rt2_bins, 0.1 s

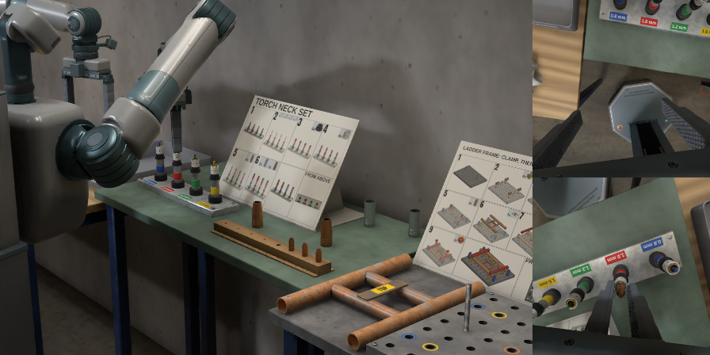R 598 2 139, 0 0 -100, 72 70 0, 22. L 385 120 240, 0 0 -100, 0 -100 0, 128. Base. Camera -1234 -1517 757, 80 53 -29, 55 -83 -1

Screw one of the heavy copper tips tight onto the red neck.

0 127 128 128 128 128 170 212 127 128 128 128 128 128 0 128 128 128
